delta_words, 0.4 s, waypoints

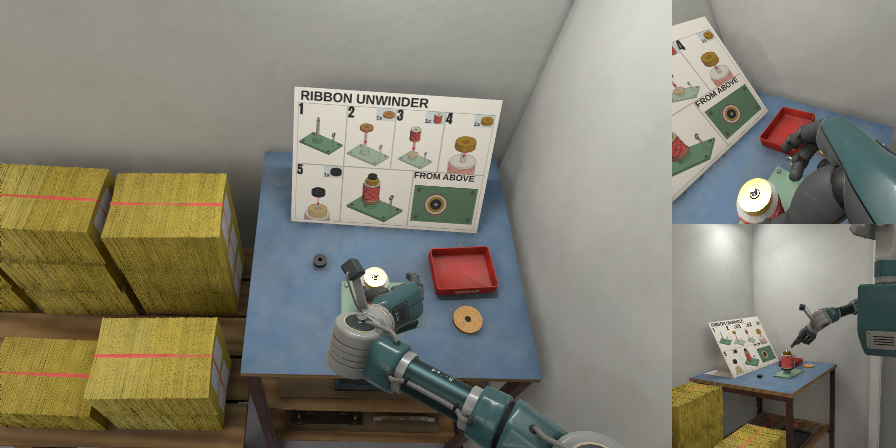R 122 841 439, -16 74 66, 97 0 24, 61, tips 14 1 125, 20 95 127, 5 60 111, -10 40 66, -21 39 60. Base. Camera 1821, 3 83 56, 100 -4 0

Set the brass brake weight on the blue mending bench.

R right 0 open 8t500487497i495511497m501483465r500500500l500500500 B500500500
